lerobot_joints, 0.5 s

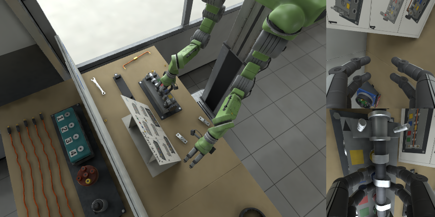R joints -26 -28 56 81 26 -109 60, 471 -46 97, 36 1 -93, 93 0 36, 19, tips 19 -17 145, 18 18 145, -18 18 146, -18 -16 145. L joints 27 -23 71 64 32 -84 10, 581 419 199, 64 19 -75, -73 -15 -66, 40, tips 18 28 147, 18 -28 147, -18 -27 147, -18 28 146. Torso joints 758. Base. Camera 820 500 1119, -25 -38 -89, -86 50 3
{"right_j1.pos": -26.4, "right_j2.pos": -27.8, "right_j3.pos": 56.3, "right_j4.pos": 80.9, "right_j5.pos": 26.4, "right_j6.pos": -109.3, "right_j7.pos": 59.8, "right_grip.pos": 15, "right_thumb_x.pos": 18.9, "right_thumb_y.pos": -17.4, "right_thumb_z.pos": 145.5, "right_index_x.pos": 18.4, "right_index_y.pos": 18.0, "right_index_z.pos": 145.4, "right_middle_x.pos": -18.4, "right_middle_y.pos": 17.7, "right_middle_z.pos": 145.8, "right_ring_x.pos": -18.4, "right_ring_y.pos": -16.5, "right_ring_z.pos": 145.3, "left_j1.pos": 27.0, "left_j2.pos": -22.7, "left_j3.pos": 71.3, "left_j4.pos": 63.7, "left_j5.pos": 31.9, "left_j6.pos": -84.5, "left_j7.pos": 10.4, "left_grip.pos": 31, "left_thumb_x.pos": 18.4, "left_thumb_y.pos": 27.9, "left_thumb_z.pos": 146.7, "left_index_x.pos": 18.4, "left_index_y.pos": -27.6, "left_index_z.pos": 147.0, "left_middle_x.pos": -18.4, "left_middle_y.pos": -27.4, "left_middle_z.pos": 146.6, "left_ring_x.pos": -18.4, "left_ring_y.pos": 27.8, "left_ring_z.pos": 146.4, "t1.pos": 757.9, "forward.pos": 0.0, "left.pos": 0.0, "turn_left.pos": 0.0}

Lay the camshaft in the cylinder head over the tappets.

{"right_j1.pos": -26.4, "right_j2.pos": -28.0, "right_j3.pos": 56.2, "right_j4.pos": 81.0, "right_j5.pos": 26.4, "right_j6.pos": -109.2, "right_j7.pos": 59.7, "right_grip.pos": 28, "right_thumb_x.pos": 18.9, "right_thumb_y.pos": -25.3, "right_thumb_z.pos": 146.5, "right_index_x.pos": 18.4, "right_index_y.pos": 26.3, "right_index_z.pos": 146.0, "right_middle_x.pos": -18.4, "right_middle_y.pos": 27.2, "right_middle_z.pos": 146.8, "right_ring_x.pos": -18.4, "right_ring_y.pos": -29.3, "right_ring_z.pos": 146.8, "left_j1.pos": 27.0, "left_j2.pos": -22.7, "left_j3.pos": 71.4, "left_j4.pos": 63.7, "left_j5.pos": 31.9, "left_j6.pos": -84.5, "left_j7.pos": 10.5, "left_grip.pos": 31, "left_thumb_x.pos": 18.4, "left_thumb_y.pos": 28.0, "left_thumb_z.pos": 146.7, "left_index_x.pos": 18.4, "left_index_y.pos": -27.7, "left_index_z.pos": 146.9, "left_middle_x.pos": -18.4, "left_middle_y.pos": -27.0, "left_middle_z.pos": 146.5, "left_ring_x.pos": -18.4, "left_ring_y.pos": 27.9, "left_ring_z.pos": 146.3, "t1.pos": 757.7, "forward.pos": 0.0, "left.pos": 0.0, "turn_left.pos": 0.0}
